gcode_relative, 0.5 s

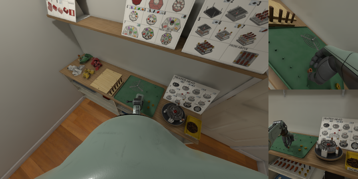R 542 -94 905, 0 0 -100, 93 -37 0, 26, tips 19 34 148, 31 78 150, 8 79 150, -13 48 80. Base. Camera 101 -7 1807, 56 -5 -83, -10 -100 0

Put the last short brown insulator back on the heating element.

G91 G1 X-0.9 Y0.3 Z-16.1 A0.0 B0.0 C0.0 S26.2
